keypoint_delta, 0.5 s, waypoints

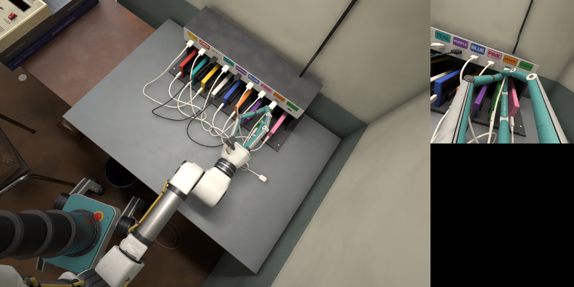R 212 712 339, 57 -1 82, 80 19 -56, 0, tips 0 -2 198, 7 -5 199, 2 6 198. Base. Camera 841, 8 95 31, 100 -8 0

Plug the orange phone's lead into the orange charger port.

R501500502488497508513503491t500511495i478497491m512485493 B500500500
